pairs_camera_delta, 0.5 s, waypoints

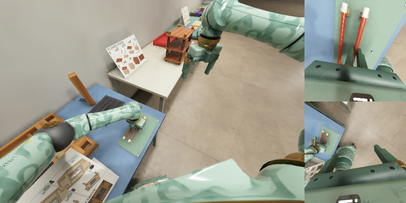R 199 -128 465, 0 64 77, 97 -20 17, 110. L -97 177 673, 0 64 77, 88 37 -31, 11. Base. Head -15 50. Camera 664, 0 -64 -77

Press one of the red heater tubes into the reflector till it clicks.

R: position x=+0 y=+0 z=+0 rotation rx=-0.2 ry=+0.0 rz=+0.0 | L: position x=-50 y=-42 z=-68 rotation rx=+0.1 ry=+0.0 rz=+0.0 grip=-11 | base forward=+0 left=+0 turn_left=+0.0
